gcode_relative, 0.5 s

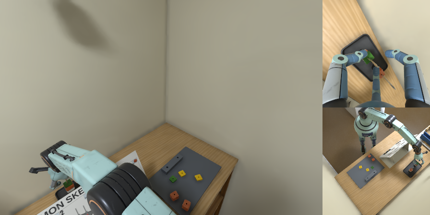R 607 537 134, 40 29 -87, 86 -44 25, 49, tips 0 -32 146, 28 16 146, -28 16 147. Base. Camera 58 191 738, 86 -19 -47, -21 -98 0

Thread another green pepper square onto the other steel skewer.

G91 G1 X21.4 Y-70.5 Z57.6 A0.2 B0.2 C-1.0 S49.2
